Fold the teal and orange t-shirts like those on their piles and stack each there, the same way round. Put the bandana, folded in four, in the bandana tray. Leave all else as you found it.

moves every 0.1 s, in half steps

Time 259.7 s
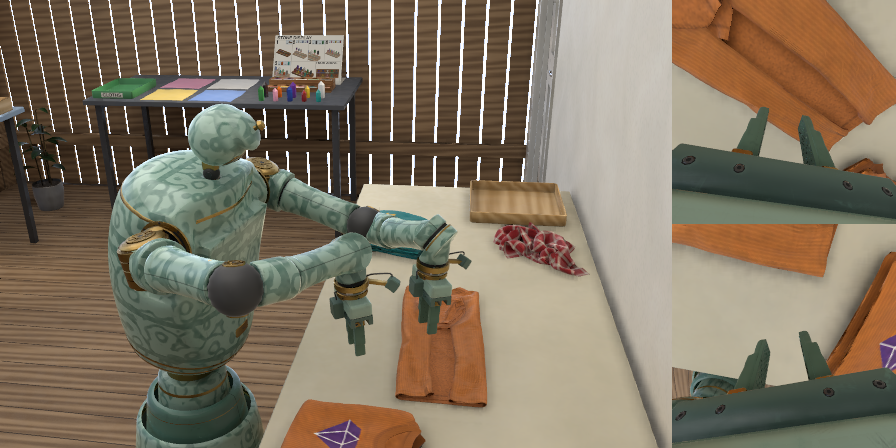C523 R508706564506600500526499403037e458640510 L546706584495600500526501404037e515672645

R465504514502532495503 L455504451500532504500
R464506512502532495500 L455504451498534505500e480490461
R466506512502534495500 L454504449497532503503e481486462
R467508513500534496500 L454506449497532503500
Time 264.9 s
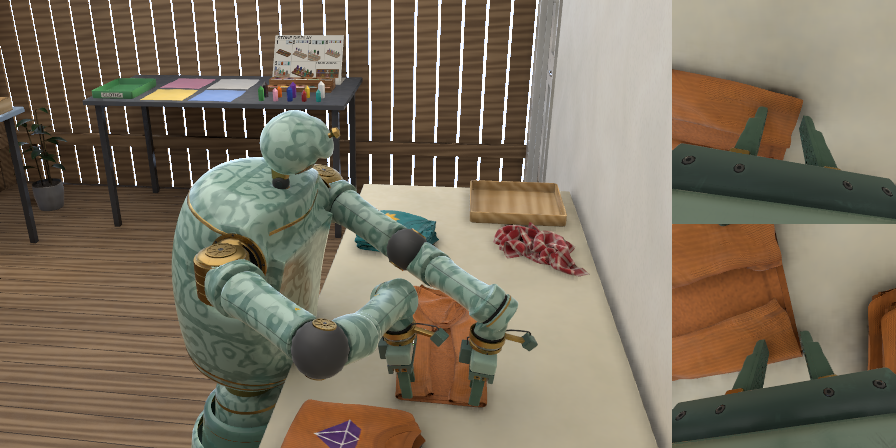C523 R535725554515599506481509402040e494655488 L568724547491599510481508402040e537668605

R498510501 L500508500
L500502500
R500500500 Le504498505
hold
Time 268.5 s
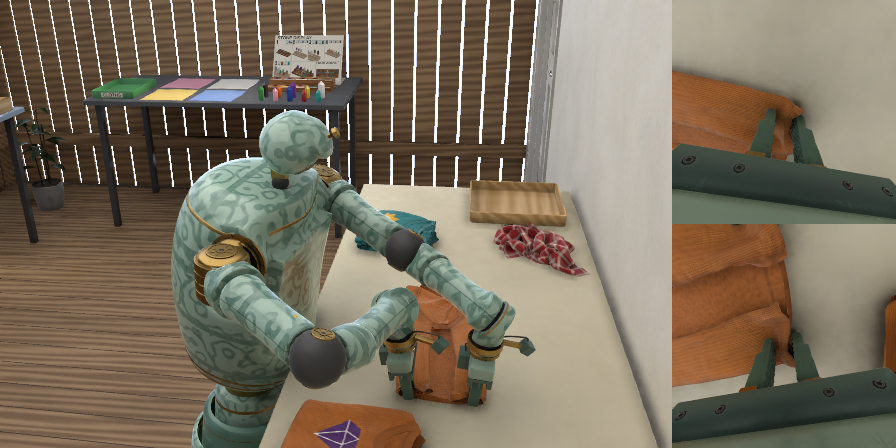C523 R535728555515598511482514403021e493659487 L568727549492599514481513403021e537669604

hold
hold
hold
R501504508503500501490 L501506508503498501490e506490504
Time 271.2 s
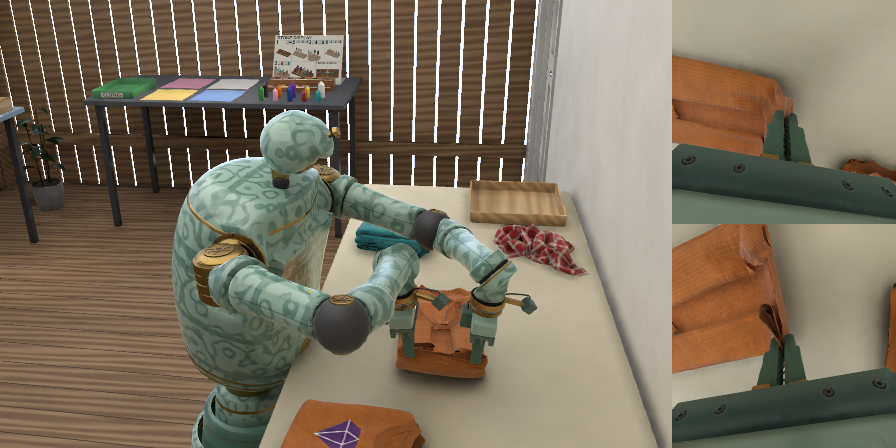C523 R537710567516599506481509402004e502649496 L570709561491599511481509402004e553665623

R507460545498500501500 L507460545
R506464547 L507464549
R506468552 L507466555
R507472555 L507470555
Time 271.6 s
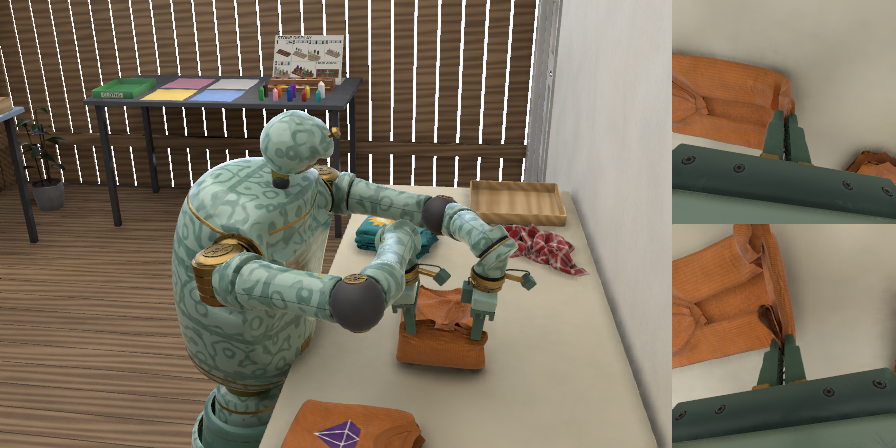C523 R538703578515599506481508402004e509644505 L571702572491599510481508402004e559661635

R506480547 L506476547
R504486533 L505484535
R500492515 L502492516500500500500
L500498504
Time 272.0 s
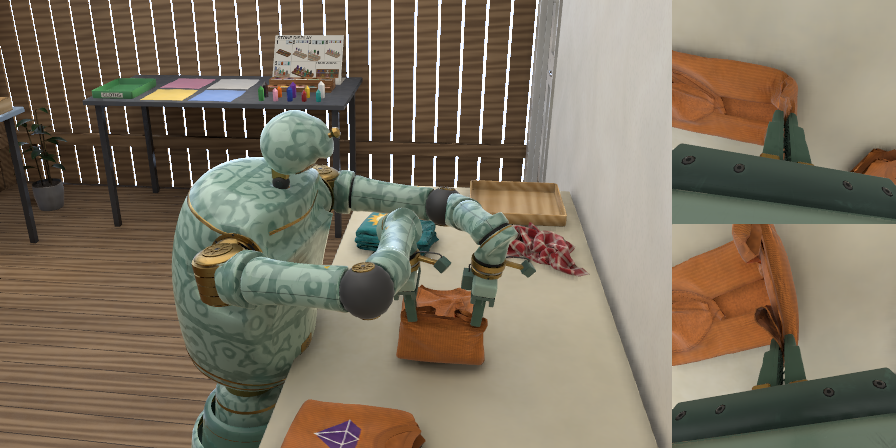C523 R539700584515599506481509402004e513642511 L572699578491599510481508402004e562658642

hold
R500500500
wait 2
L498498501
hold
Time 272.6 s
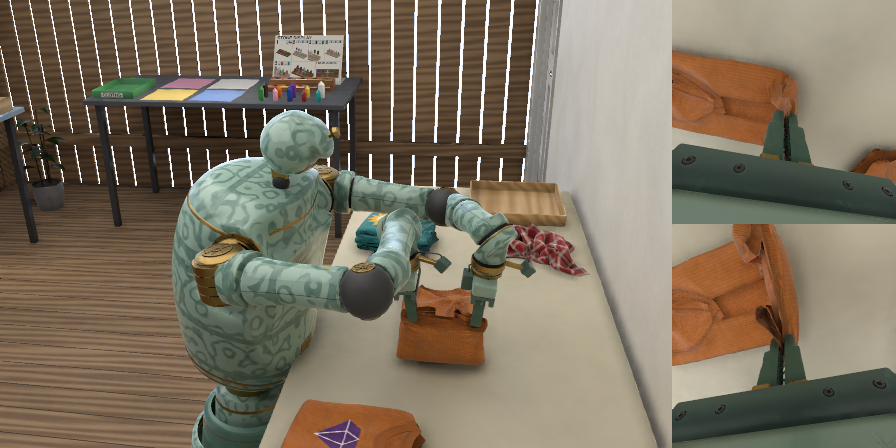C523 R539700584515599506481509402004e513642511 L572699578491599510481508402004e562658642

B499504500
B497513500
B495524500
B492534500
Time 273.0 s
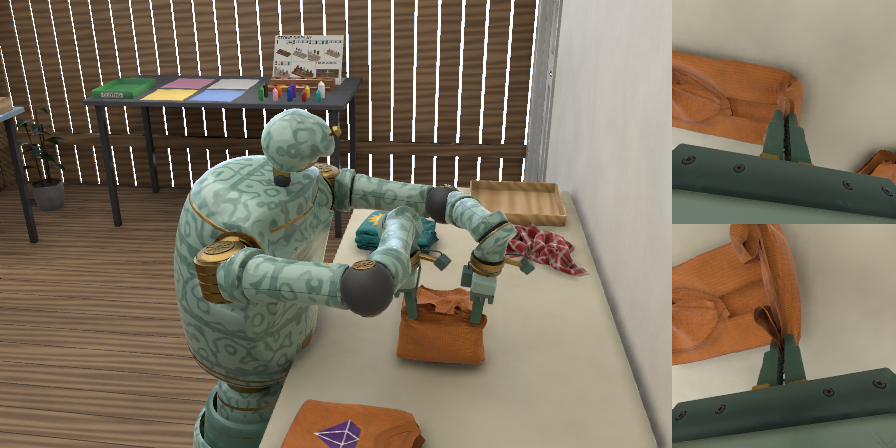C523 R540700589515599506481509402004e513642517 L573699583491599511481509402004e563658648

B490542500
B489547500
B488551499
B488552500
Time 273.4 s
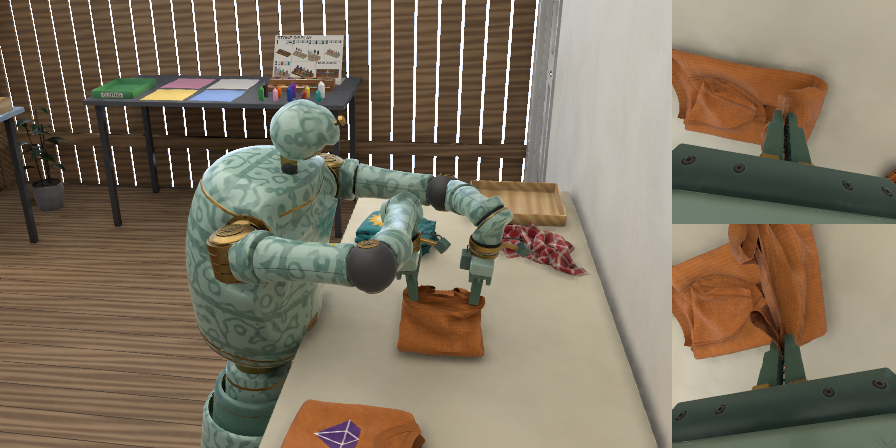C523 R543701609515599506481509402004e516642537 L575699603491599510481508402004e565658668

B488551500
B489547500
B490541500
B492532500
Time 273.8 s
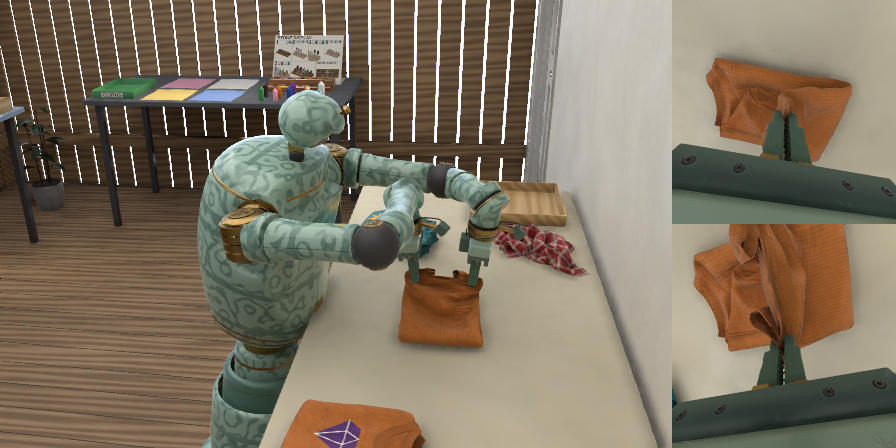C523 R545700631515599506481508402004e518642557 L578699625491599510481508402004e568658689

B495522500
B498511500
hold
hold
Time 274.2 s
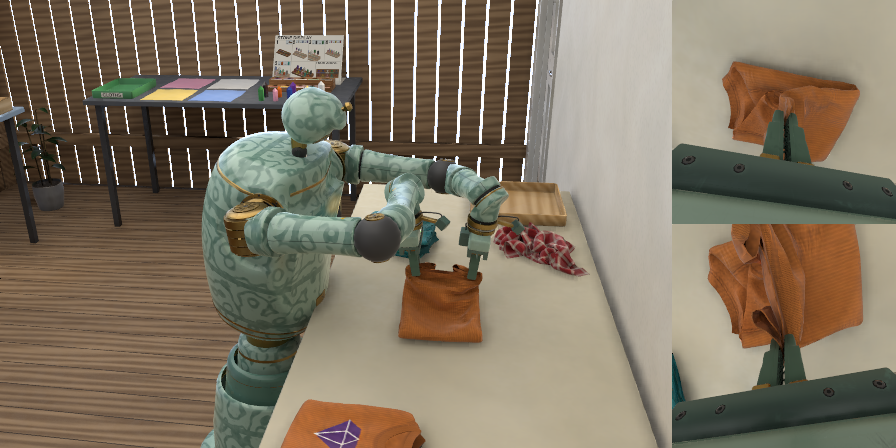C523 R546701636515599506481508402004e519642563 L578699630491599510481508402004e569658695

hold
hold
hold
hold
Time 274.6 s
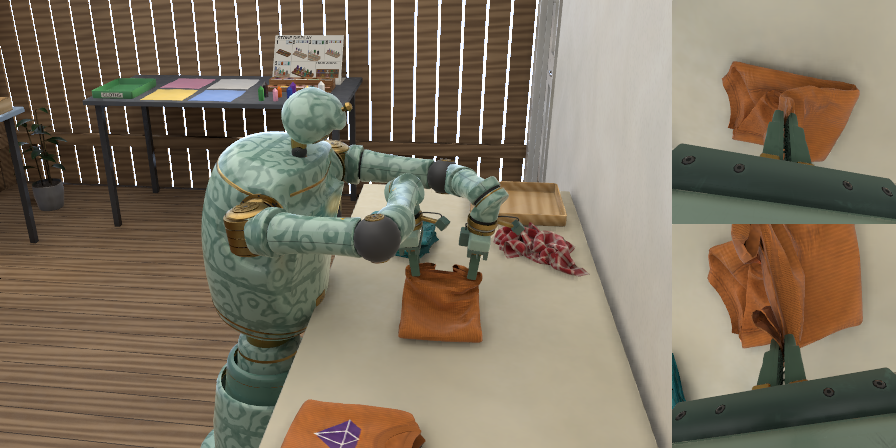C523 R546701636515599506481509402004e519642563 L578699630491599510481508402004e568658695

hold
R500508511496500501500 L501508513496500500500
R503518523492500501500 L503518523492500501500
R506526536487500501500 L505528535488500503500
